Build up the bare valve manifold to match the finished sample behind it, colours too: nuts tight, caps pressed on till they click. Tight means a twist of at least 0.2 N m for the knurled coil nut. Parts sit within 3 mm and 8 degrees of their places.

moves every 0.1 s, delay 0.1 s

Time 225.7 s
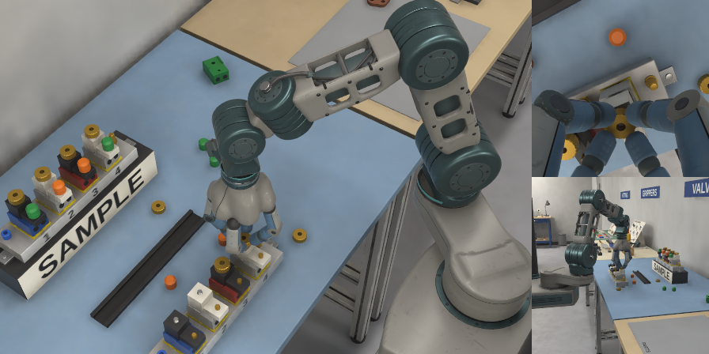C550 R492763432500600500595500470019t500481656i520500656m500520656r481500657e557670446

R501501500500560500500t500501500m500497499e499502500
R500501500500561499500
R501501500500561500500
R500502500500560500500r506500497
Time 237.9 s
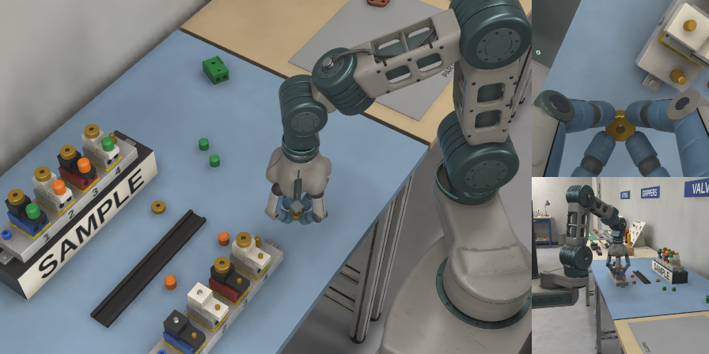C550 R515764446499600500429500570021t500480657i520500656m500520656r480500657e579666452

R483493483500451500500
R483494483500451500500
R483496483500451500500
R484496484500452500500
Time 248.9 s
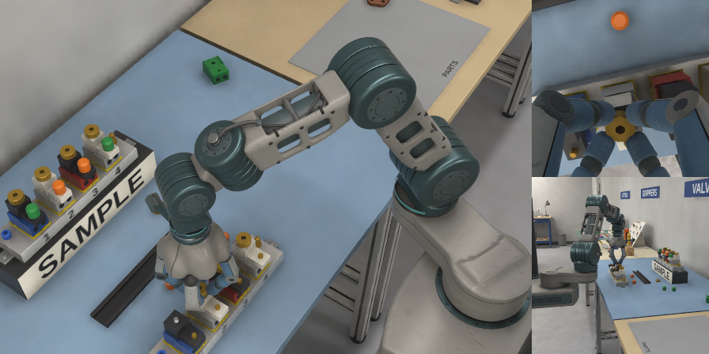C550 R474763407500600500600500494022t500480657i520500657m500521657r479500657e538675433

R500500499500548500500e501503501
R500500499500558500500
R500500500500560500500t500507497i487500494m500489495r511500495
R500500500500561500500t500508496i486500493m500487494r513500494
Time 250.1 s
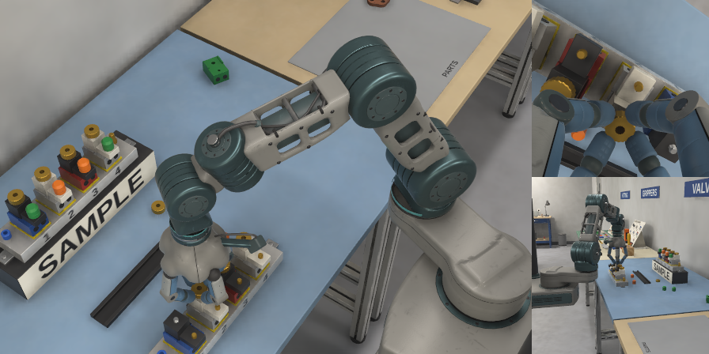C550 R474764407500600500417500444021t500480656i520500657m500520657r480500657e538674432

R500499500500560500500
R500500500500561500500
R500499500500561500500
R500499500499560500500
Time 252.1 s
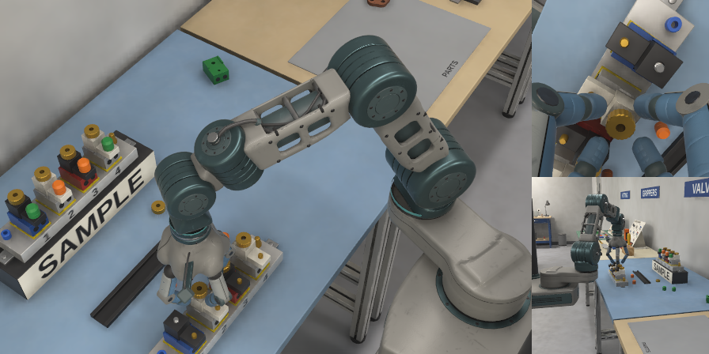C550 R474763407500600500424500565040t500470657i530500657m500530657r471500657e538674432

R500500500500440500500
R500500500500440500500
R500500500500440500500
R500500500501440500500
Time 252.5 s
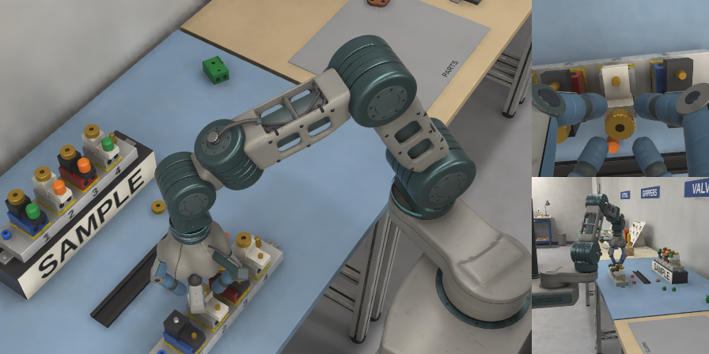C550 R474763407500600500402500481040t500471658i530500657m500530657r471500657e538674433

R500500500501440500500
R500500500500440500500e499504501
R500500500500440500500
R501500500500440500500
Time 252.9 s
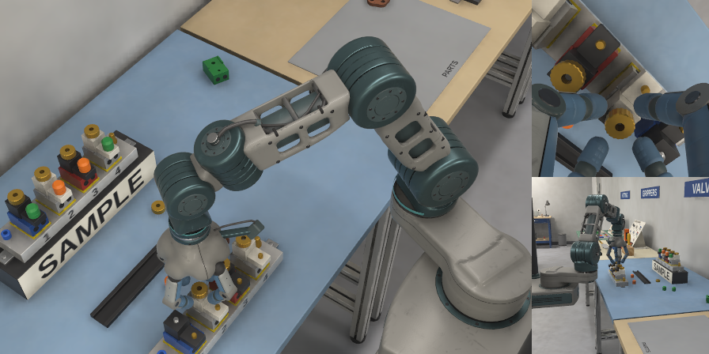C550 R474763407500600500453500412040t500471658i530500657m500530657r471500657e538675433

R500500499500439500500
R500500500500439500500
R500499500500440500500
R500500500500440500500
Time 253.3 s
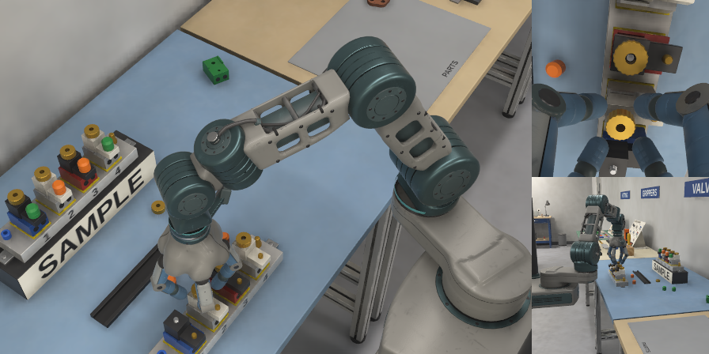C550 R474763407500600499550499414040t500471658i530500657m500530657r471500657e538675433

R500500500500440500500t500506500i495500501m500495501r505500501
R500500500500440501500t500512500i489500501m500489501r511500501
R500499500500444501500t500512500i488500500m500489500r511500500e502503501
R501500500500464500500t500506500i494500500m500494500r506500500
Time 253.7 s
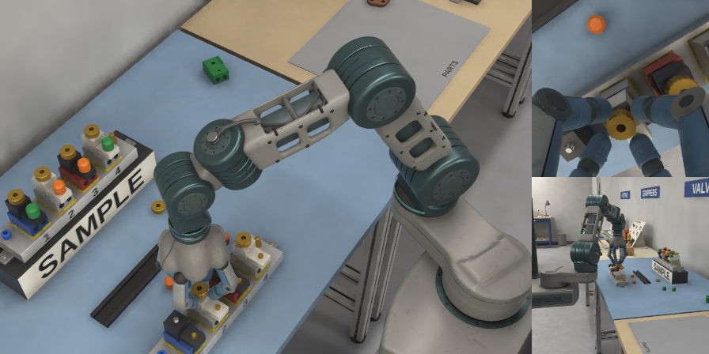C550 R474763407500600500596500474026t500478658i524500658m500524658r477500658e538675433

Rt500502499i497500499m500497499r502500499
R500500500500498500500t500506496i492500496m500492496r508500496
Rt500510495i486500493m500486493r513500493
Rt500512494i483500491m500484492r516500492
R501500500500505500500t500511495i484500492
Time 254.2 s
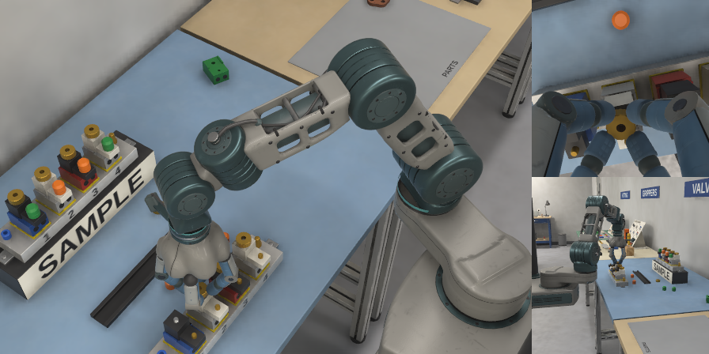C550 R474763407500600500600500495022t500480658i521500658m500521658r480500657e538676433

R501501500500525500500
R500501500500547500500
R500501500500558500500
R501501500500561500500
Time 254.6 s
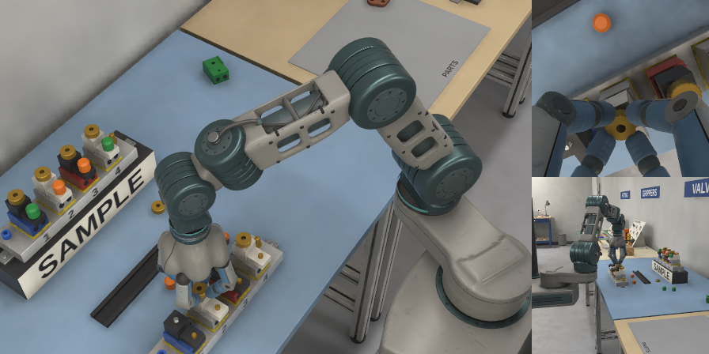C550 R474763407500600500592500460021t500481657i520500658m500520657r480500657e538676433

R500501500500561500500
R500501500500560499500
R500501500500560499500e499501500
R500501499500561500500
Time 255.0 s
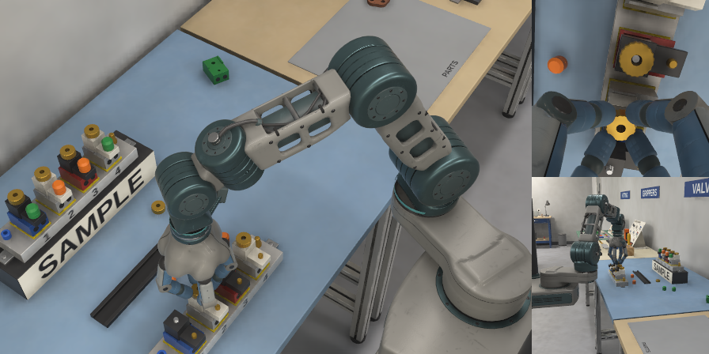C550 R474763407500600500526500404021t500481657i520500658m500520657r480500657e538675433

R500501499500561500500
R500501499500560500500
R500501500500560500500
R500500499500560500500e498502499
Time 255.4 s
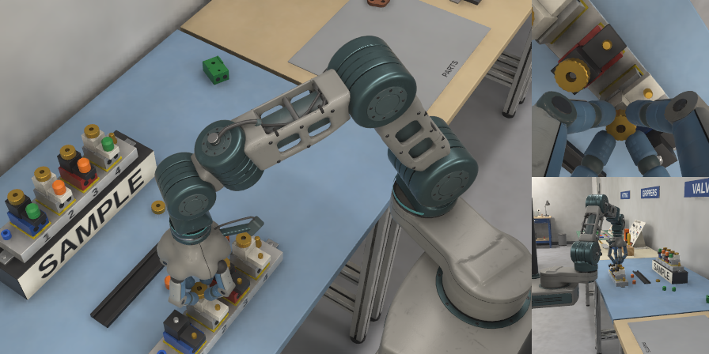C550 R474763407500600500441500419021t500481657i520500658m500520657r480500657e538674433

R500500499500560500500
R500500500500560500500
R499501500500561500500
R499500500499561500500
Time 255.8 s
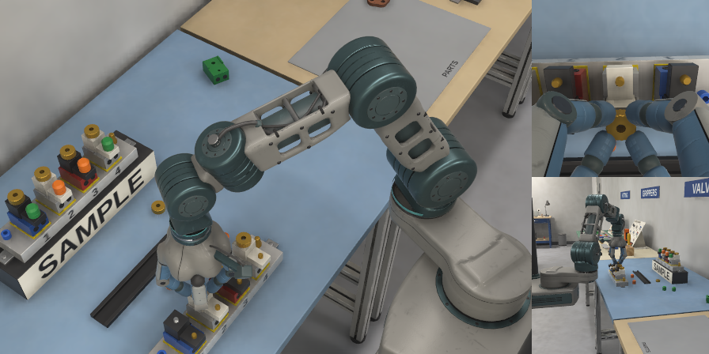C550 R475763407500600501400500496021t500481657i520500658m500520657r480500657e537674432

R500500500499560501500
R500500500500560501500
R499500500500561500500e498502500
R499500500500561500500
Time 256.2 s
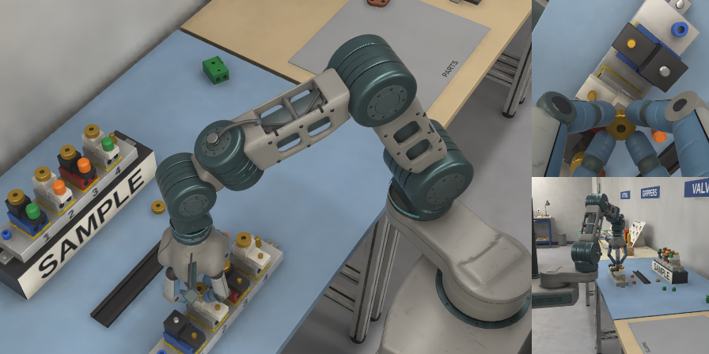C550 R475763407500600500434500575021t500481657i520500658m500520657r480500657e538673432

R500500500500560500500
R500500500500560500500t500508496i489499494m500489494r511499495
R500500500500560500500t500503499i496500498m500496498r504500498
R500500500500553500500t500499500i501500500m500501500r499500500
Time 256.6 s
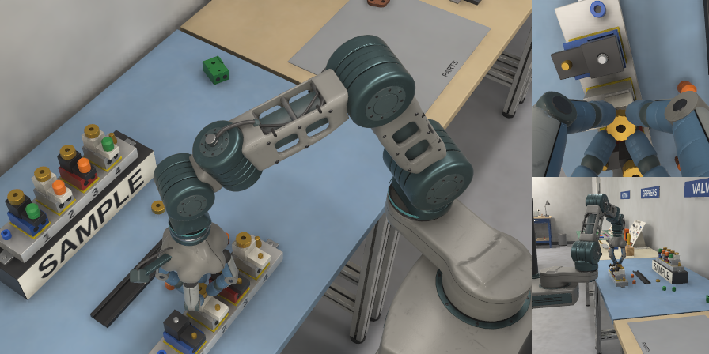C550 R474763407500600500518500598021t500481657i520500658m500521657r480500657e537673432

R500499501500511500500t500497500i503500500m500503500r497500500
R500499500500466500500t500495500i505500500m500505500r495500500
R500499500500444500500t500490500i509500500m500509500r490500500
R500499500500439500500t500492500i507500500m500506500r493500500e502504502
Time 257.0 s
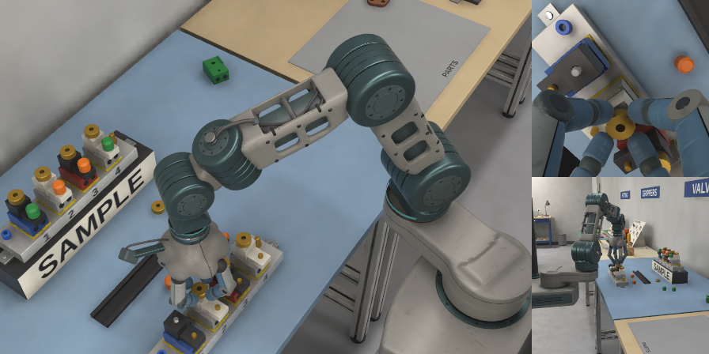C550 R474763407500600500537500593027t500477658i523500658m500524657r477500657e537673432

R500500500500439500500t500495500i504500500
R501500501500440500500t500499500
R500500500500440500500
R500500500500439500500
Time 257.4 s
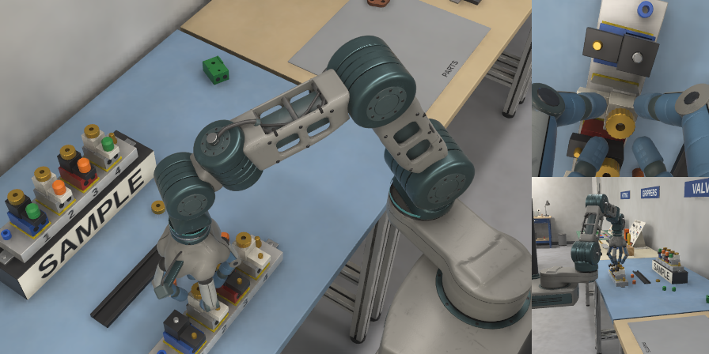C550 R474763407500600500450500587041t500470658i530500658m500529658r470500658e537674432

R500500500500439500500
R500500500500440500500
R500500500500440499500
R500500500500440499500
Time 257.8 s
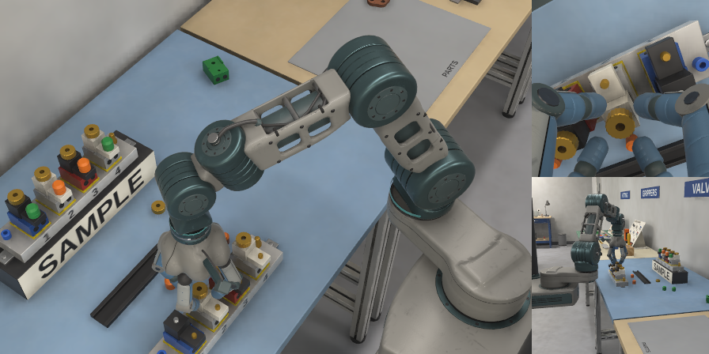C550 R474763407500600500401500515041t500470658i530500658m500529658r470500658e538674432

R500500499500440500500
R500500500500440500500
R500500500500440500500e501504502
R500500500500440500500
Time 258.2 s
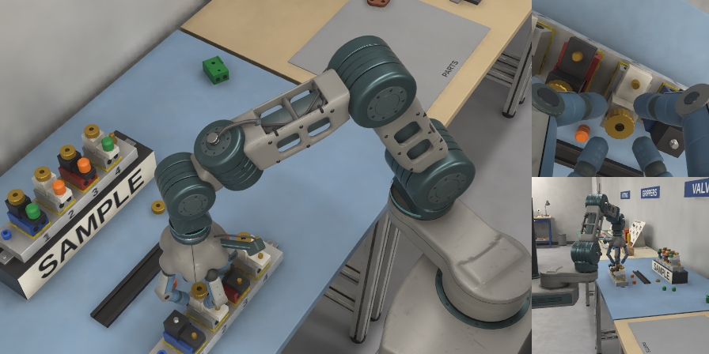C550 R474763407500600500427500432041t500470658i530500658m500529658r470500658e538674432

R501500501500439500500
R500500500500439500500
R500500500500440500500
R500499500500440500500
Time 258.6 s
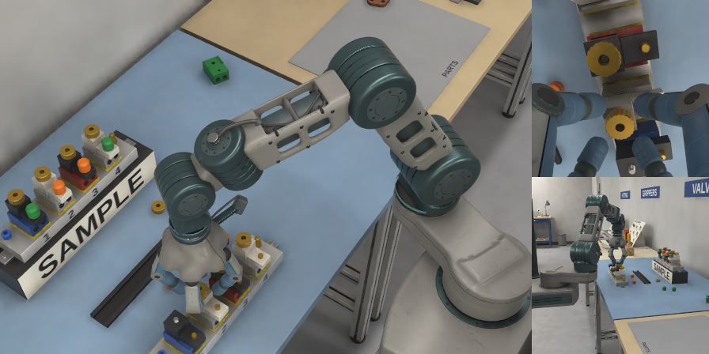C550 R474763407500600500508500400041t500470658i530500658m500530658r470500658e538675433

R500500500500440500500
R500500500500440500500t500506500i493500500m500494500r506500500
R500500500500440500500t500512500i487500500m500488500r512500500
R500500500500444501500t500513500m500488500r512500500e502503501
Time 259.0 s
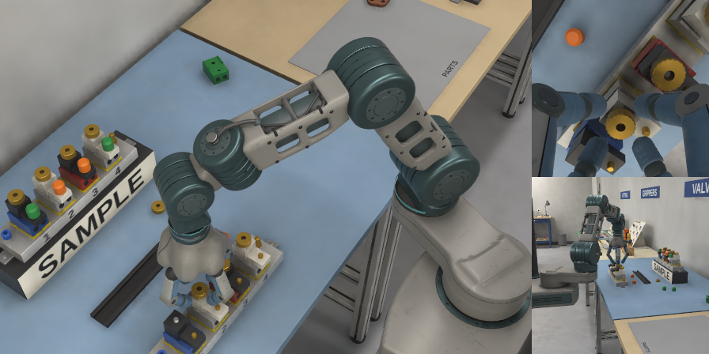C550 R474763407500600500583500444039t500471658i529500658m500529658r471500658e537675433

R500500500500464501500t500503499i496500499m500496499r504500499
Rt500504497i491500495m500492496r507500496
Rt500508495i486500492m500487493r513500493
Rt500506497i489500494m500490495r509500495
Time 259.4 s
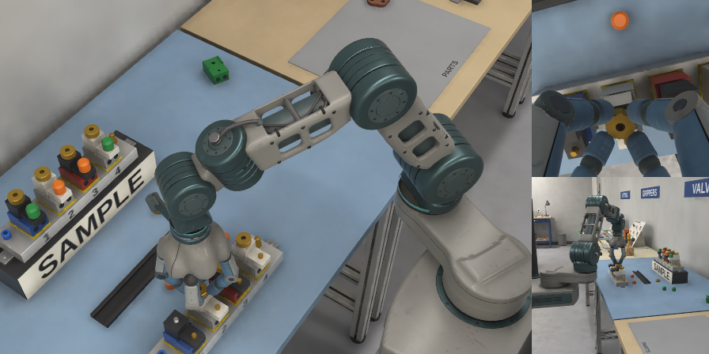C550 R474763407500600500600500495023t500479657i521500658m500521658r479500657e538676433

R500499500500500500500i490500495
hold
R500500500500514500500
R500501500500538500500
R500501500500554500500
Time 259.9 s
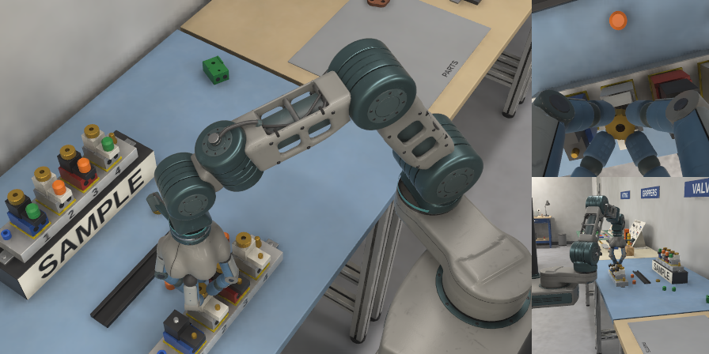C550 R474763407500600500599500487022t500480657i520500657m500520657r480500656e538676433

R500501500500559500500t500507497i488500494m500489494r511500495
R500500500500560500500i487500494m500487494r512500495
R500500500500561500500t500508496i486500493m500487493r513500494
R500500500500561500500
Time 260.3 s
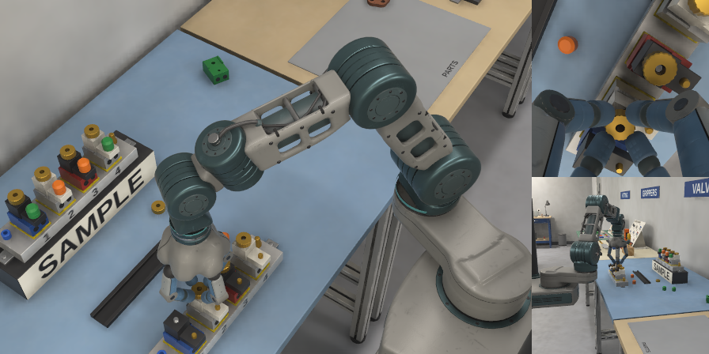C550 R474763407500600500557500418021t500480657i520500657m500520657r480500656e538675433

R500500500500560500500e500501500
R500500500500560500500m500487494
R500500500500561500500
R500500500500561500500
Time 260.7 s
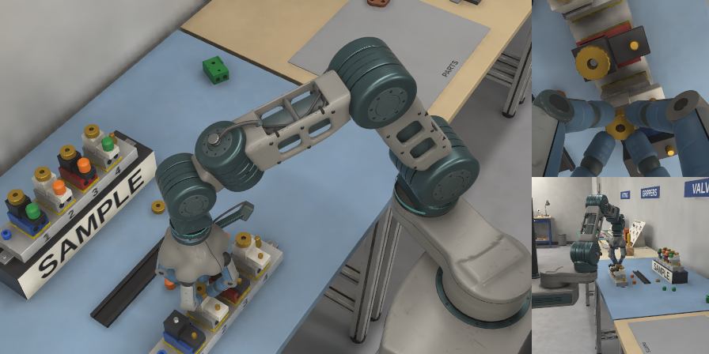C550 R474763407500600500460500408021t500480656i520500657m500520656r480500656e538675433

R500500500500560500500
R500500500500560500500
R500500500499560500500e499501501
R500500500499561500500
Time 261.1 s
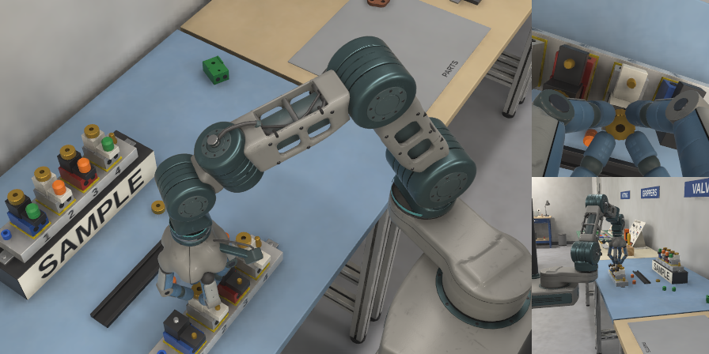C550 R474764407500600501407500463021t500480656i520500657m500520656r480500656e537674432

R500500500500561500500
R500500500500560500500
R500500500500560500500
R500500500500560500500e500502501
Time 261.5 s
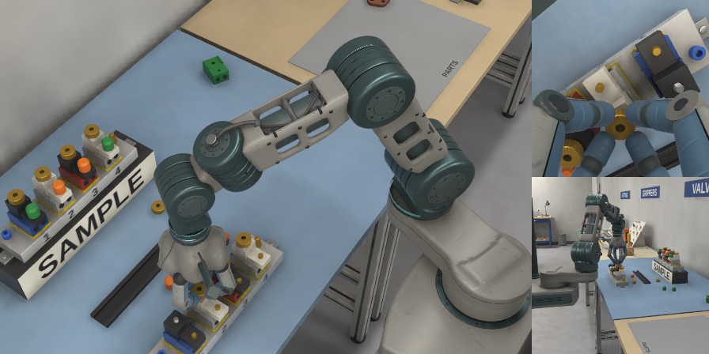C550 R474764407500600500413500550021t500480656i520500657m500520657r480500656e537674432

R500500500500561500500
R500500500500561501500
R500500500500560500500
R500500500500560500500t500504498i493500497m500493497r506500497
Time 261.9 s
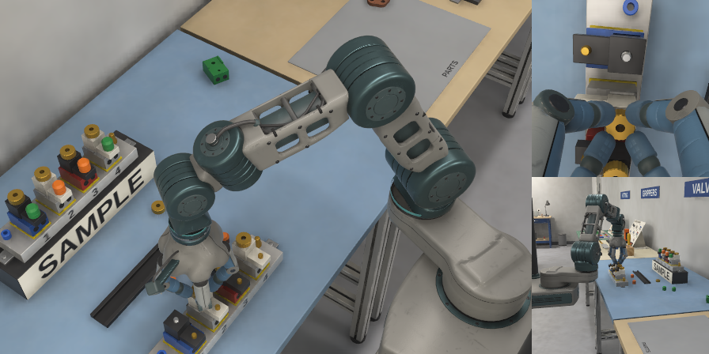C550 R474764407500600500485500599021t500480656i520500657m500520657r480500656e537674432

R500500500500560500500t500499500i501500500m500499500r501500500
R500499500t500498500i502500500m500502500r498500500
R500498500500486500500t500496500i504500500m500504500r496500500
R500498500500452500500t500493500i508500500m500507500r493500500
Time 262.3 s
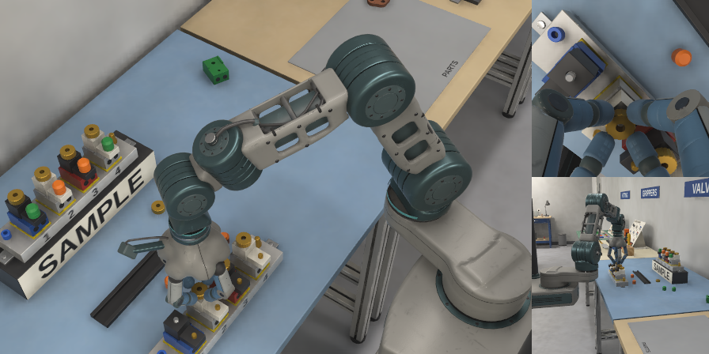C550 R474764407500600500557500582024t500479657i522500657m500522657r479500657e537673432

R500499500500440500500m500507500r493500500
R500500500500439500500
R500500500500440500500t500498501r497500501
R500500500500440500500e501505502
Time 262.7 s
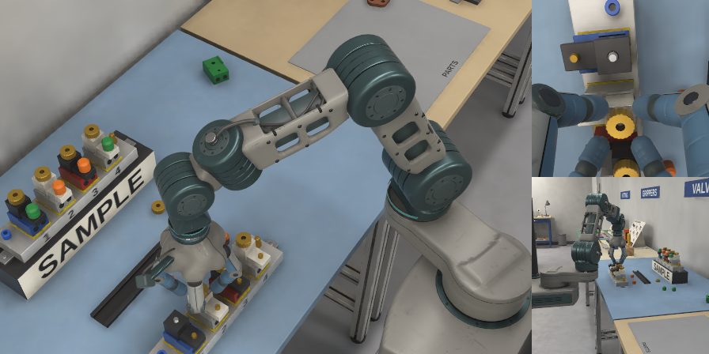C550 R474763407500600500481500598038t500472657i529500657m500528657r472500657e537673432

R500500500500439500500
R501500501500439500500
R500500500500440500500
R500500499500440500500
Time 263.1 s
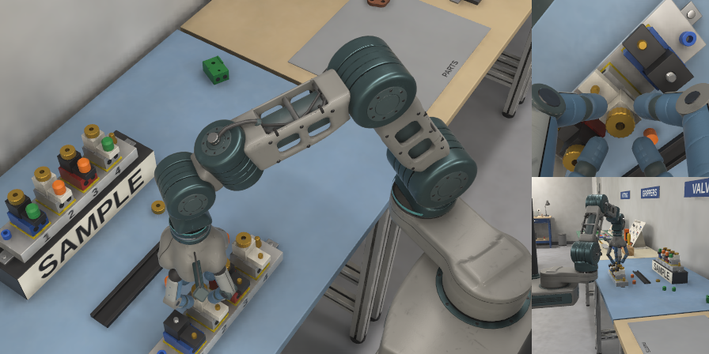C550 R474763407500600500411500546040t500471657i530500657m500529657r470500658e538674433

R500500500500440500500
R500500500500440500500
R500500500500440500500
R500500500500440500500
